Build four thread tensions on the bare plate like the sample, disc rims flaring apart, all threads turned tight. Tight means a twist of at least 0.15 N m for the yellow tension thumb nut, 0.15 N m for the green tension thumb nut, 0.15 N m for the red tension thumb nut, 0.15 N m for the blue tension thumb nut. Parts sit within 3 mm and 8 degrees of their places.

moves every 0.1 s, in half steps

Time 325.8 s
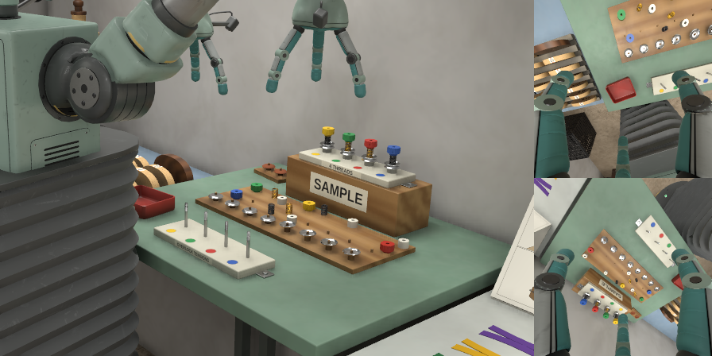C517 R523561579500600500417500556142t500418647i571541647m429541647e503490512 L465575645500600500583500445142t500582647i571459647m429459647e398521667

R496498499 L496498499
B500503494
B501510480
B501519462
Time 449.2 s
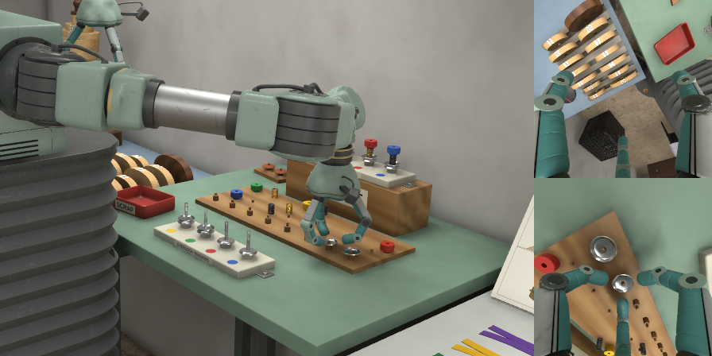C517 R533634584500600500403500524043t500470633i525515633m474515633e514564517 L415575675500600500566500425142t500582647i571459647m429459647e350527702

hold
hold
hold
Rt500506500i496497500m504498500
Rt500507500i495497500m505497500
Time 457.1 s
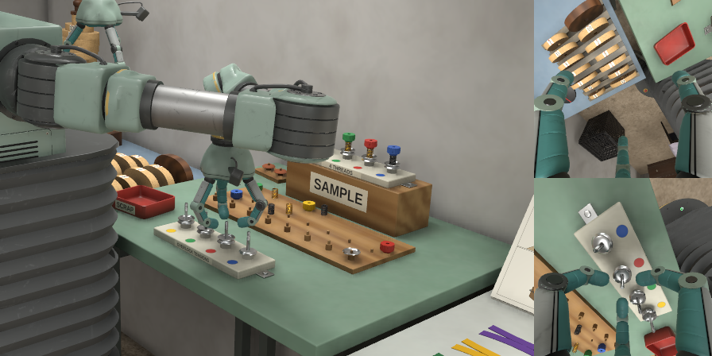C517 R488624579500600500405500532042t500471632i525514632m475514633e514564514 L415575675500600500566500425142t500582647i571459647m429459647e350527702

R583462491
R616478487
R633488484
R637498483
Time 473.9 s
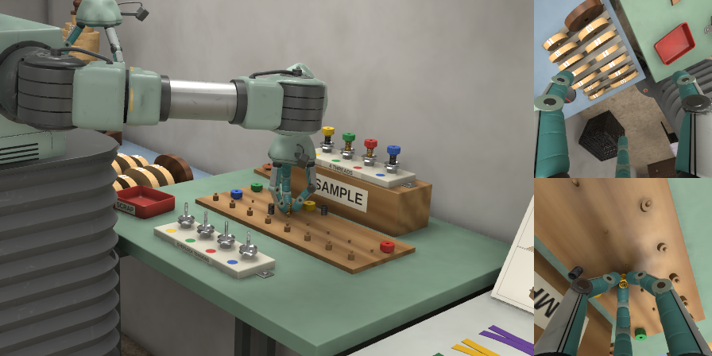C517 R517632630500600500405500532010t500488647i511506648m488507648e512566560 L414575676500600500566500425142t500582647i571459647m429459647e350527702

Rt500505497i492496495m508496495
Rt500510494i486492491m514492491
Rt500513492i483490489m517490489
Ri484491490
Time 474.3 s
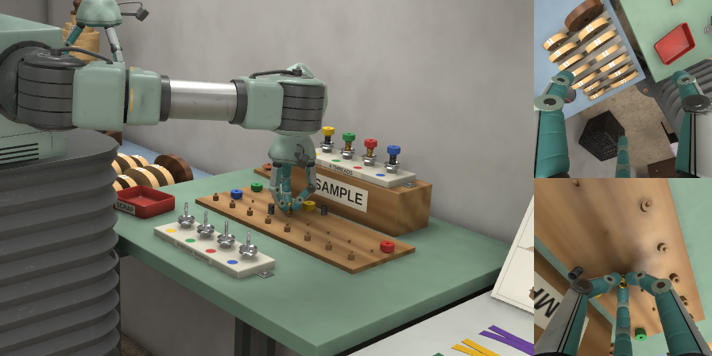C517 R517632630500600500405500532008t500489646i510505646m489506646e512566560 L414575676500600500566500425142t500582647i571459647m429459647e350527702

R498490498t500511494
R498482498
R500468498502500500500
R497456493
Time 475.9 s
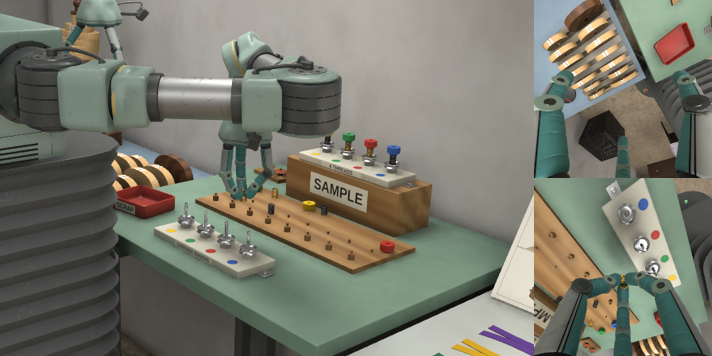C517 R493613589501600501405500532007t500489646i510506646m489506646e515557522 L414575675500600500566500425142t500582647i571459647m429459647e350527702

R455524427
R473522458
R490516486
hold
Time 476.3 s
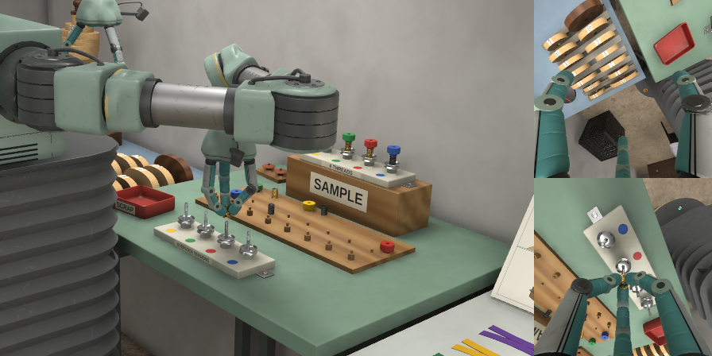C517 R487617579500600501405500532007t500489646i510506646m489506646e514560514 L415575675500600500566500425142t500582647i571459647m429459647e350527702

hold
hold
hold
R498498498
R498500498
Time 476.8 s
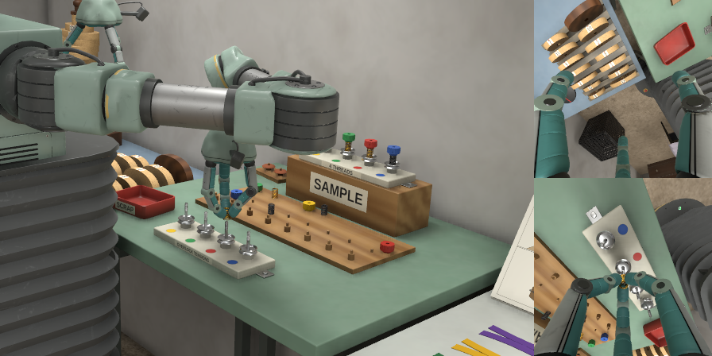C517 R487618579500600500405500532007t500489646i510506646m489506646e514560514 L415575675500600500566500425142t500582647i571459647m429459647e350527702

R498506498
R498510498
R498510500
hold
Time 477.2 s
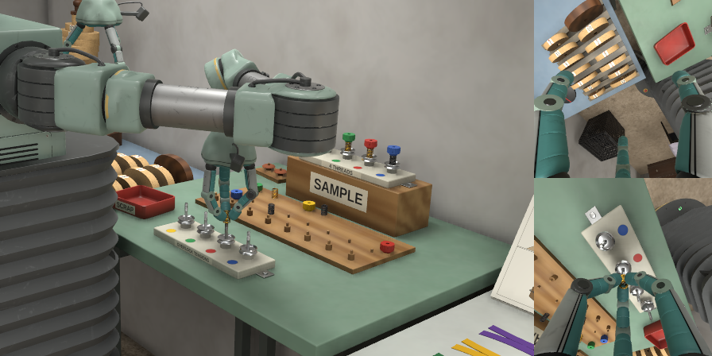C517 R487619579500600500405500532007t500489646i510506646m489506646e514561514 L415575675500600500566500425142t500582647i571459647m429459647e350527702

hold
R498498500
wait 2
R498520498
R498540498
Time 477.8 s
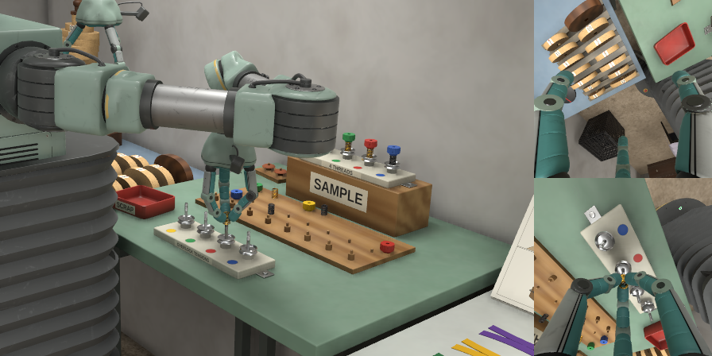C517 R487620579500600500405500532007t500489646i510506646m489506646e514562514 L415575675500600500566500425142t500582647i571459647m429459647e350527702

R498544498
R498532498
hold
R498506500
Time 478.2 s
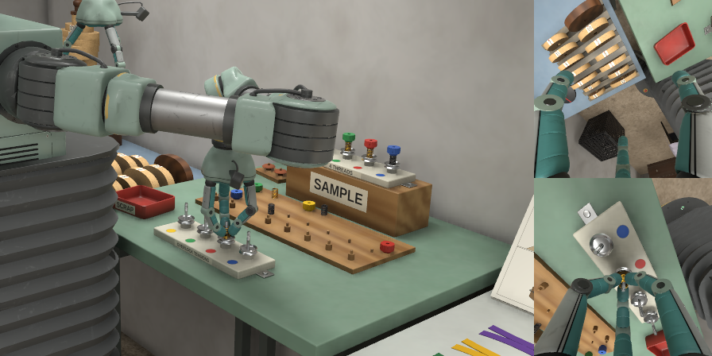C517 R487627579500600500405500532007t500489646i510506646m489506646e513565514 L415575675500600500566500425142t500582647i571459647m429459647e350527702

R498500500t500510495i483493490m517490489
hold
hold
R498496500t500505497i491496495m509495495
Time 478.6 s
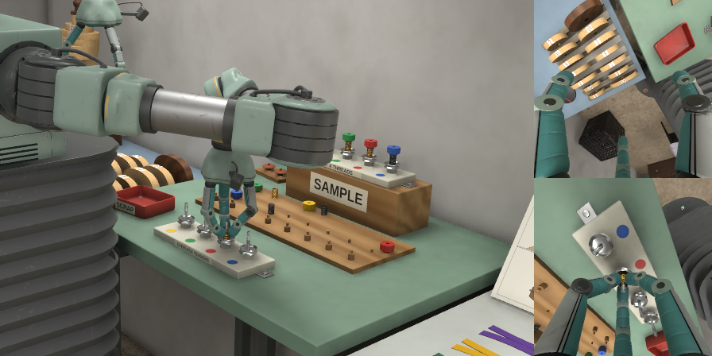C517 R487627579500600500405500532007t500489646i510506646m489506646e513566514 L414575675500600500566500425142t500582647i571459647m429459647e350527702

R498494500t500501500i500499500m501500500
R498492500t500499500i501501500m499501500
R498490500t500498500i502501500m498501500
R498480500t500496499i503502499m497502499
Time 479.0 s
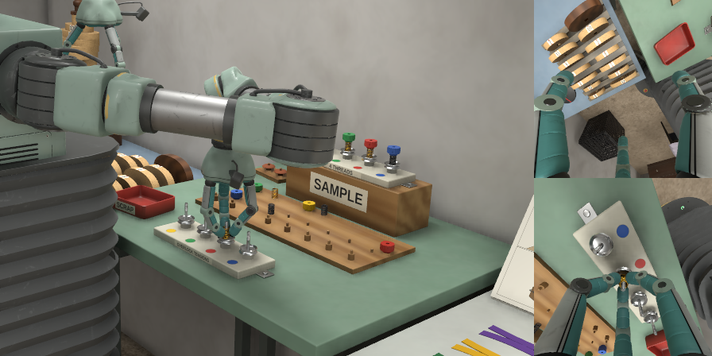C517 R487626579500600500405500532012t500487646i512507647m487507647e513565514 L415575675500600500566500425142t500582647i571459647m429459647e350527702

R498468500t500494500i505503500m495503500
R498458500i505503500m496502500
R501454504
R511458539t500498500
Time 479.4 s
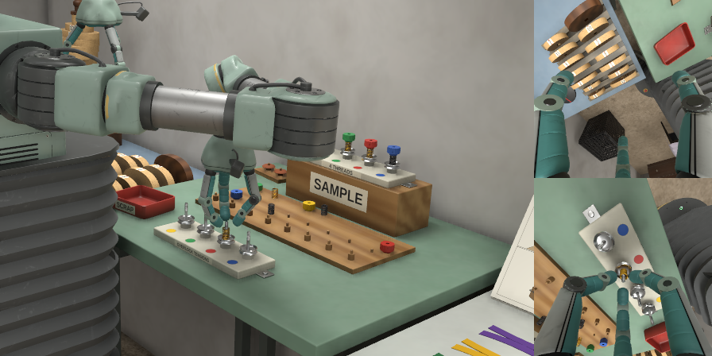C517 R488621579500600501405500532022t500481646i517510646m483510647e514562514 L415575675500600500566500425142t500582647i571459647m429459647e350527702

R524466582
R534478614e518484613
R537488629e512486622
R538496633
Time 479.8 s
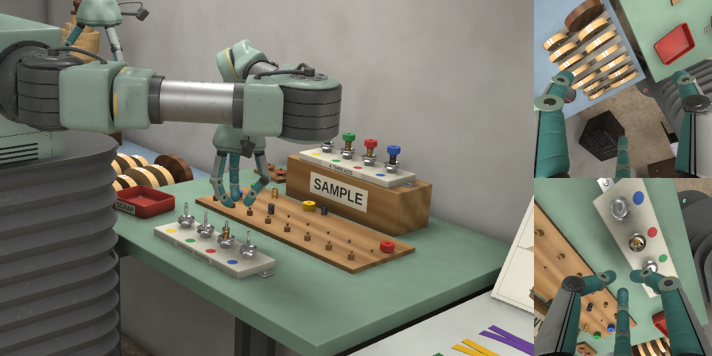C517 R492617595500600500405500532024t500480646i517510646m483510647e516560529 L415575676500600500566500425142t500582647i571459647m429459647e351527702

R538498633
R539502631
R539504631
R538506633
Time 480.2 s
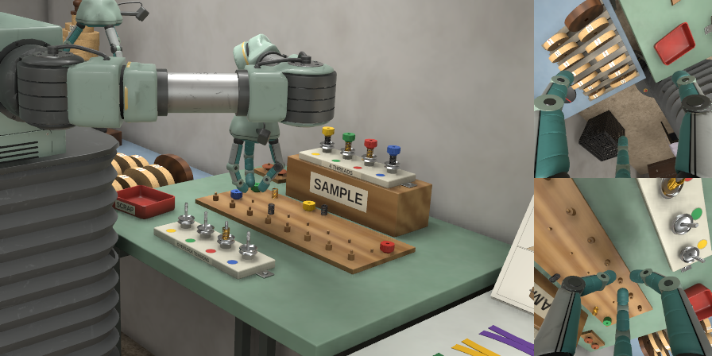C517 R499617617499600500405500532024t500480646i517510646m483510647e515559548 L414575676500600500566500425142t500582647i571459647m429459647e350527702

R540508634
R540512634
R539516629
R538528625
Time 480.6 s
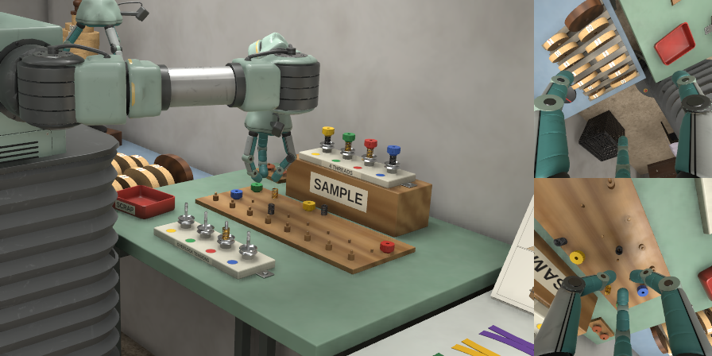C517 R505619639499600500405500532024t500480646i517510646m483510647e510559569 L414575676500600500566500425142t500582647i571459647m429459647e350527702

R534538614
R522540577
R513532541
R506520511
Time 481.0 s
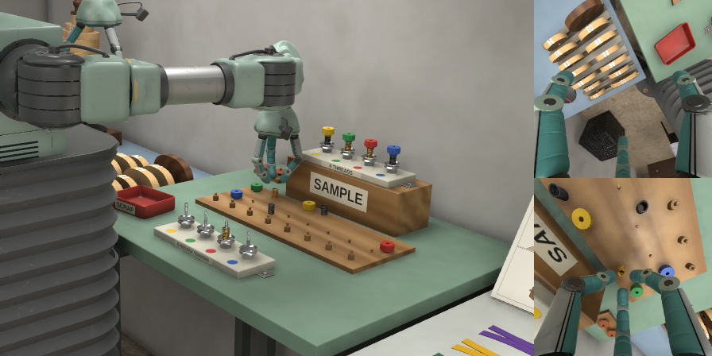C517 R510625654500600500405500532024t500480646i517510646m483510647e502562584 L414575676500600500566500425142t500582647i571459647m429459647e350527702

hold
hold
hold
hold
R499496494
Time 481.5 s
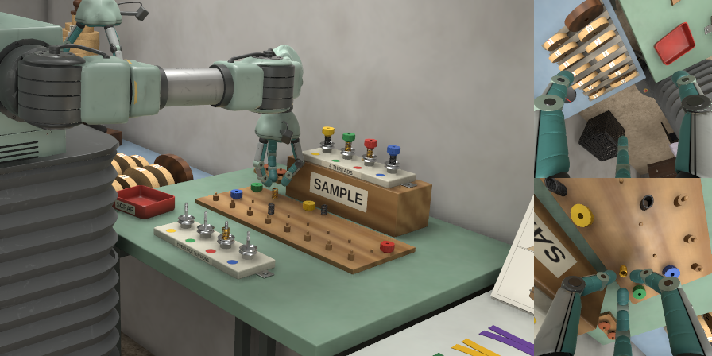C517 R510627655500600500405500532024t500480646i517510646m483510647e501563584 L414575676500600500566500425142t500582647i571459647m429459647e350527702

R498498489
R500508488
R499520492
R499528494
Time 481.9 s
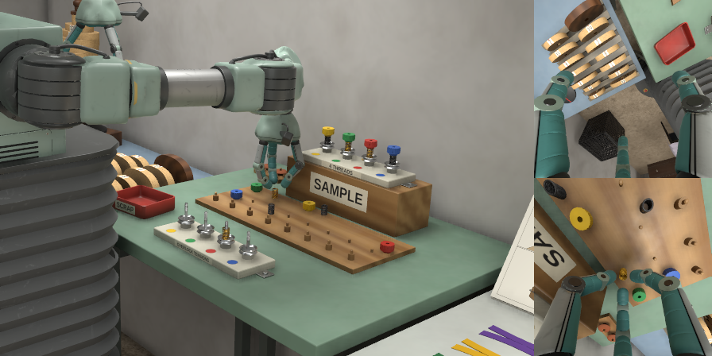C517 R510628654500600500405500532024t500480646i517510646m483510647e502564583 L414575676500600500566500425142t500582647i571459647m429459647e350527702

R499526496
R498516498
hold
R498500498
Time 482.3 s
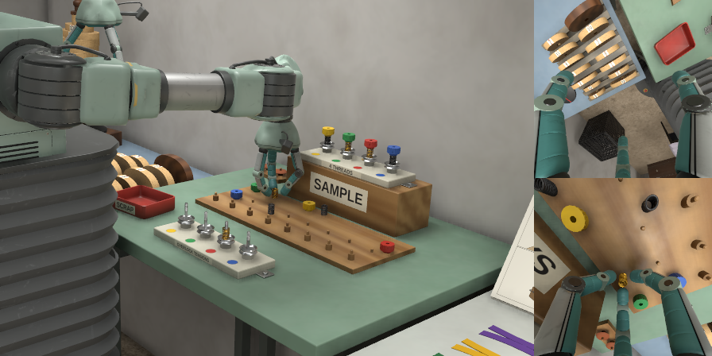C517 R510632654500600500405500532024t500480646i517510646m483510647e502566583 L414575676500600500566500425142t500582647i571459647m429459647e350527702

hold
hold
Rt500504500i496498500m504498500
hold
Rt500504500i496498500m504498500
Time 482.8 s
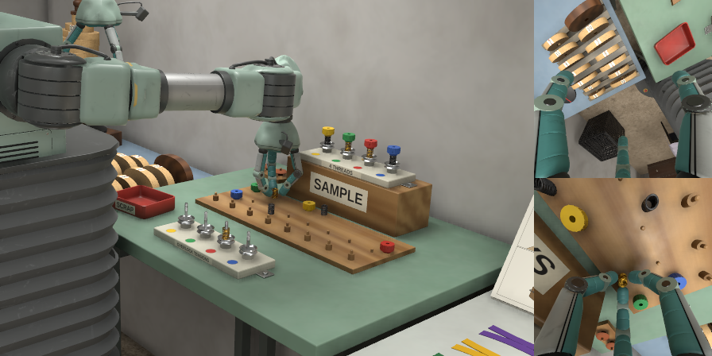C517 R510632654500600500405500532019t500483646i515509647m485508647e502566583 L414575676500600500566500425142t500582647i571459647m429459647e350527702

Rt500504501i496498500m505498500
Rt500504501i496498500m504498500
Rt500504500i496497500m505497500
Rt500502500i499499500m501499500
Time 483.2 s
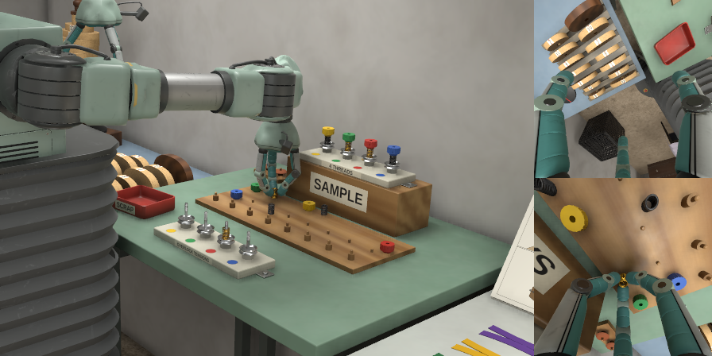C517 R510632654500600500405500532011t500487647i512507647m489507648e502566583 L414575676500600500566500425142t500582647i571459647m429459647e350527702

Rt500505497i493496496m507496496
Rt500510495i487493492m513493492
Rt500513493i483491489m517490489
R499494496i484491490
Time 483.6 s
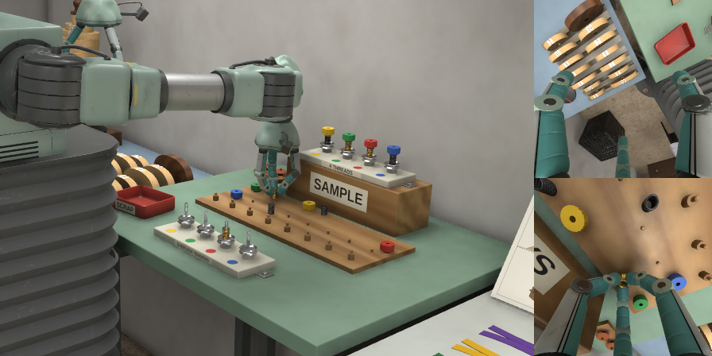C517 R510632654500600500405500532008t500488646i510506646m490506646e502566583 L414575676500600500566500425142t500582647i571459647m429459647e350527702

R499488496
R498476498m516492490
R498462498
R493446484
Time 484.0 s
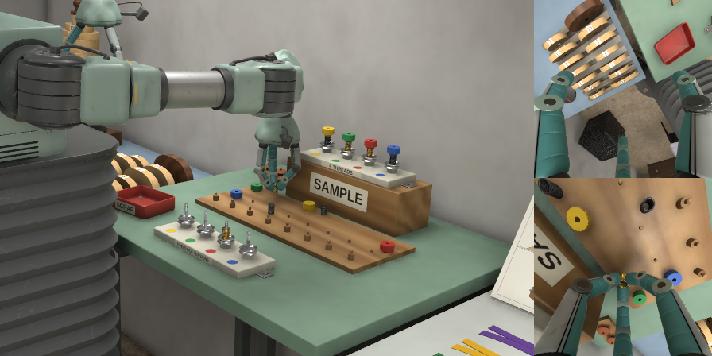C517 R510628654500600500405500532008t500488646i511506646m490506646e502564583 L414575676500600500566500425142t500582647i571459647m429459647e350527702

R481428462
R466424433
R454432408
R445450392
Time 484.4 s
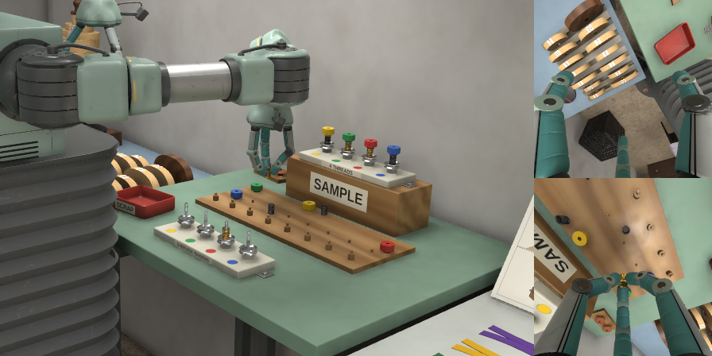C517 R505617643501600501405500532008t500488646i511506646m490506646e507558574 L414575676500600500566500425142t500582647i571459647m429459647e350527702

R440464385498500502500
R438474383
R437482381
R437488381
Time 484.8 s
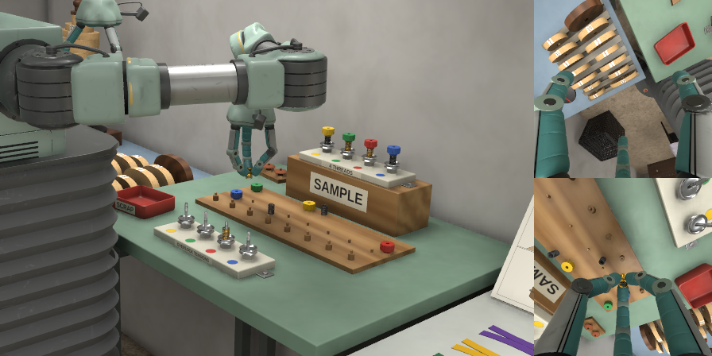C517 R495613625500600500405500532008t500488646i511506646m490506646e513556558 L414575676500600500566500425142t500582647i571459647m429459647e350527702

R437492379
R437496379
R437500379
R437506381
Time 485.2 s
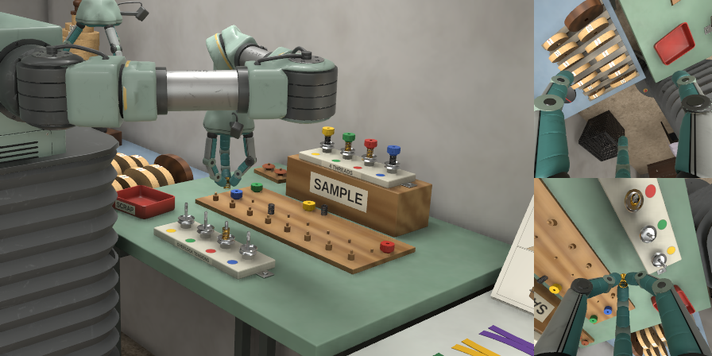C517 R485613605500600500405500532008t500488646i511506646m490506646e516557544 L414575676500600500566500425142t500582647i571459647m429459647e350527702

R438516385
R448522405
R468524439
R485518473
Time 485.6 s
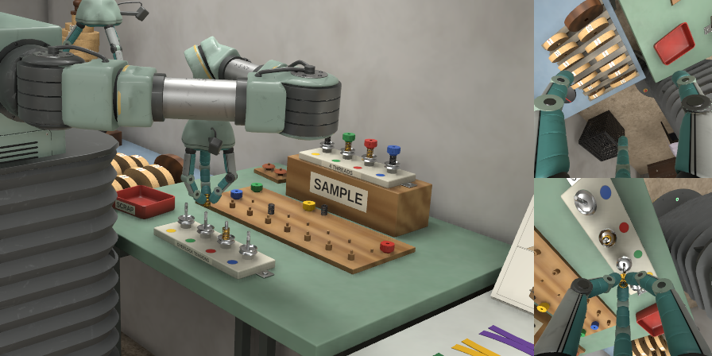C517 R478616591500600500405500532008t500488646i511506646m490506646e516560533 L414575675500600500566500425142t500582647i571459647m429459647e350527702

hold
R496504497
hold
hold
hold
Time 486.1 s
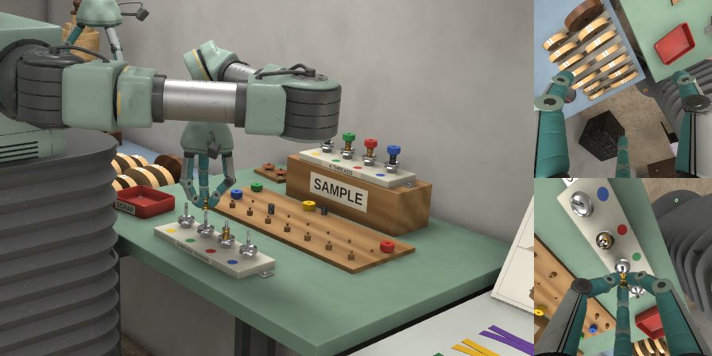C517 R477618590500600500405500532008t500488646i511506646m490506646e516561532 L414575676500600500566500425142t500582647i571459647m429459647e350527702

R500500500
R502502500
R502506500
R500510500
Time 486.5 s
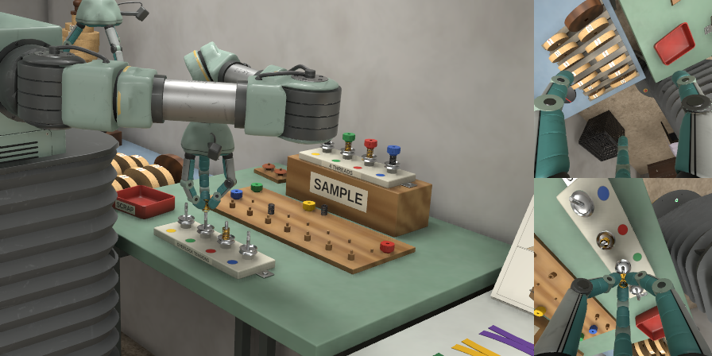C517 R478618591500600500405500532008t500488646i511506646m490506646e516562532 L414575676500600500566500425142t500582647i571459647m429459647e350527702

R500510500
hold
hold
hold
hold
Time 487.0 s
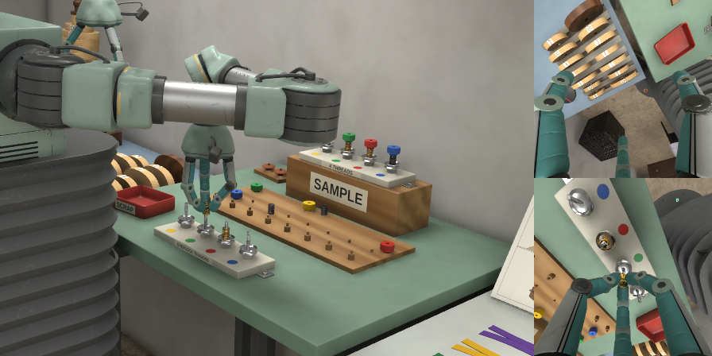C517 R478620591500600500405500532008t500488646i511506646m490506646e516562532 L414575676500600500566500425142t500582647i571459647m429459647e350527702

R498520498
R498540498
R498544498
R498530498
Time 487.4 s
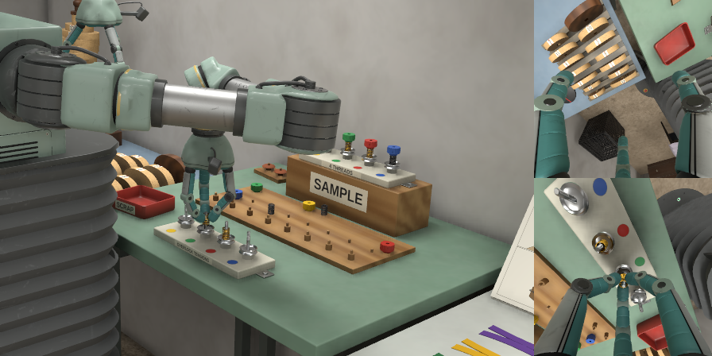C517 R478625591500600499405500532008t500488646i511506646m490506646e516566532 L414575676500600500566500425142t500582647i571459647m429459647e350527702

R498516498
hold
hold
R498498500i484493491
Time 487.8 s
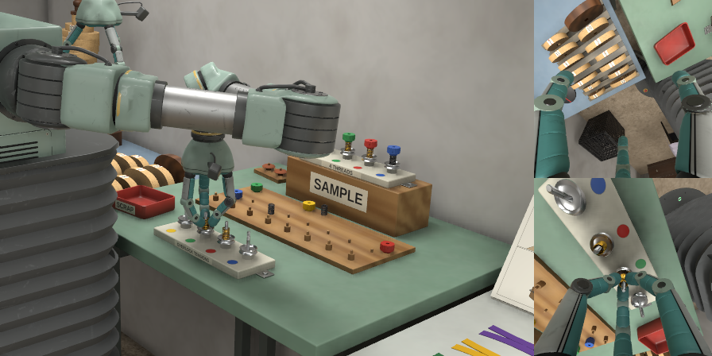C517 R478627591500600500405500532008t500488646i511506646m490506646e516567532 L414575675500600500566500425142t500582647i571459647m429459647e350527702

hold
hold
hold
R498496498t500509496i488494493m513494493
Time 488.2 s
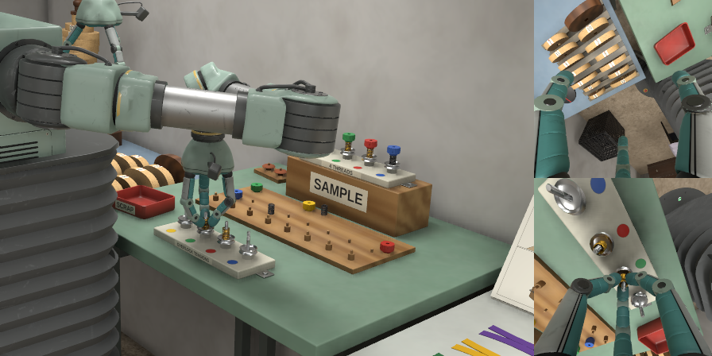C517 R478627591500600500405500532008t500488646i510506646m490506646e516567532 L414575676500600500566500425142t500582647i571459647m429459647e350527702

R498494498t500503499i496498498m504498498
R498492498t500499500i501500500m499500500
R498486500t500498500i502501500m498501500
R498464500t500497500i502501500m498501500
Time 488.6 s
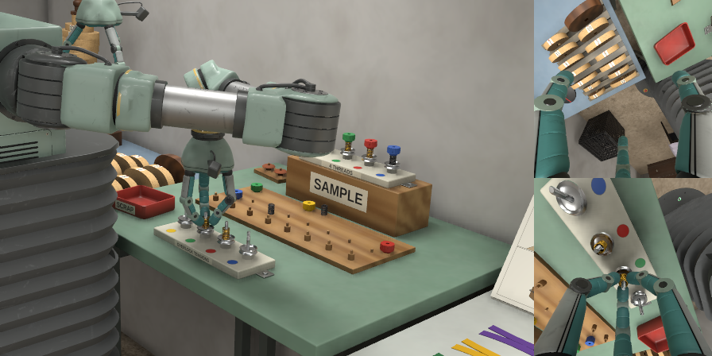C517 R478626591500600500405500532012t500486647i512507647m488507647e516567532 L414575675500600500566500425142t500582647i571459647m429459647e350527702

R503442505500498500500t500496500i503502500m497502500
R524440527500494498500t500495500i505503500m495503500
R545454555500488500500t500496500i504502500
R561476578500484500500
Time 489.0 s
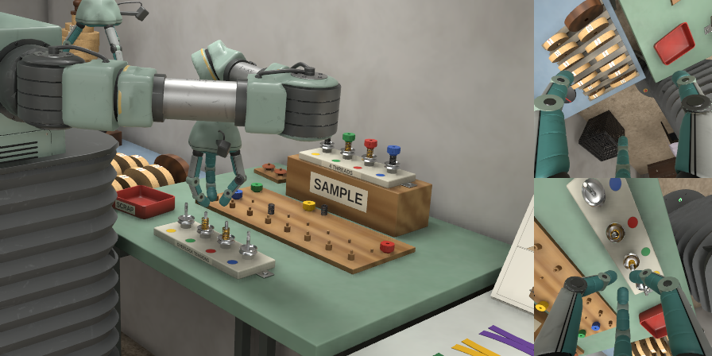C517 R482617596500600500404500529022t500481647i517510646m484509647e516561534 L414575675500600500566500425142t500582647i571459647m429459647e350527702

R571490588500482500500
R575500591500482500500
R574504593502482498500
R575510591502482498500
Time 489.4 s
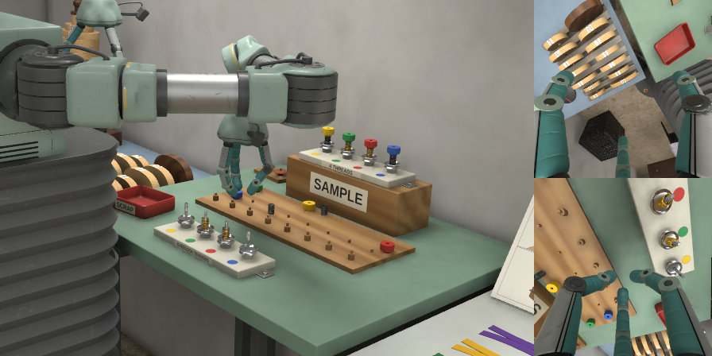C517 R494618611499600499402500519023t500481647i517510647m483510647e516559543 L415575676500600500566500425142t500582647i571459647m429459647e350527702

R573518591502482498500
R570532584500482498500
R562544574500482498500
R542544550
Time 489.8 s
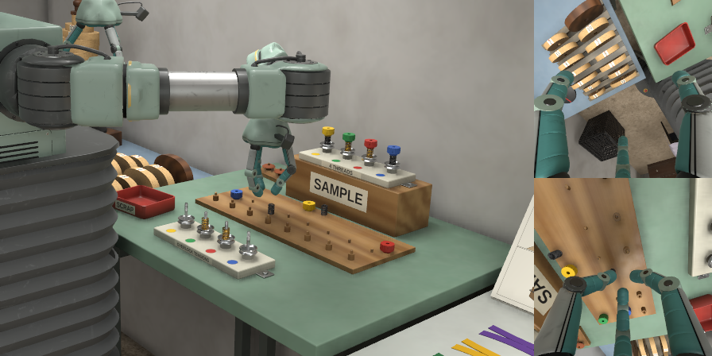C517 R505623625500600499400500508024t500481647i517510647m483510647e514560554 L414575676500600500566500425142t500582647i571459647m429459647e350527702

R522534526502492498500
R507518507
R500508500
hold
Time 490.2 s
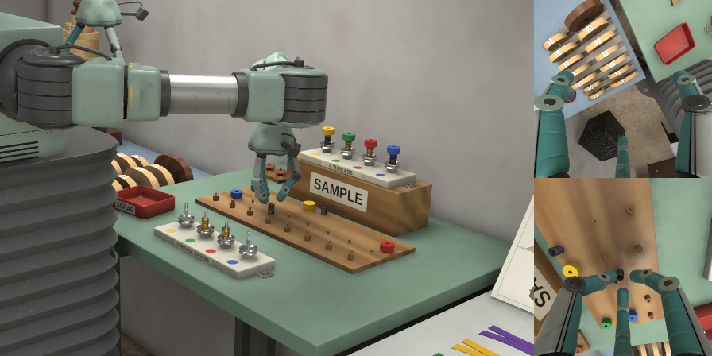C517 R507627627500600500400500506024t500481647i517510647m483510647e513562557 L414575675500600500566500425142t500582647i571459647m429459647e350527702

hold
hold
R504496503500472500500
R507498507500448500500
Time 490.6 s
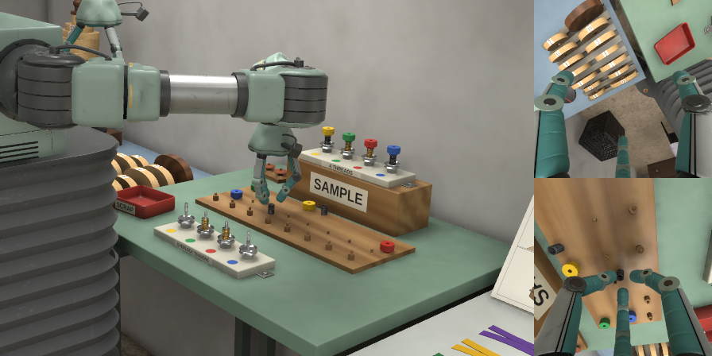C517 R507627628500600500400500499024t500481647i517510647m483510647e513562557 L414575676500600500566500425142t500582647i571459647m429459647e350527702

R505508507500448500500
R501522504
R500528500
R500526498500496500500
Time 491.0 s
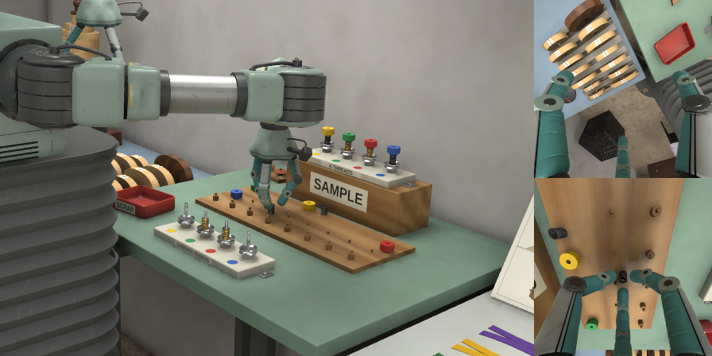C517 R508630629500600500402500481024t500481647i517510647m483510647e513563559 L414575676500600500566500425142t500582647i571459647m429459647e350527702

hold
R498506498
hold
hold
hold
